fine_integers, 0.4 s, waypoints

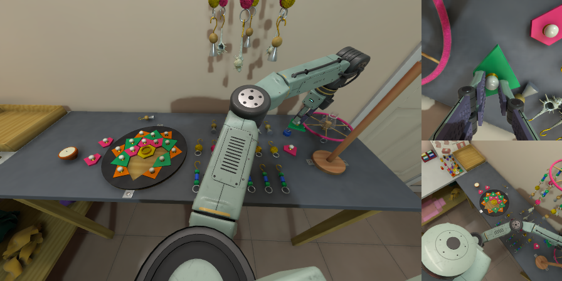R 640 -514 90, 19 6 -98, -34 94 -1, 17. Base. Head -13 45. Camera 235 -19 463, 69 -16 -70, -23 -97 0
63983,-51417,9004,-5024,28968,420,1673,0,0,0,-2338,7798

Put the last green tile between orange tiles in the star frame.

55048,-42700,8813,-6348,28832,577,0,-5,8,1,-2342,7794
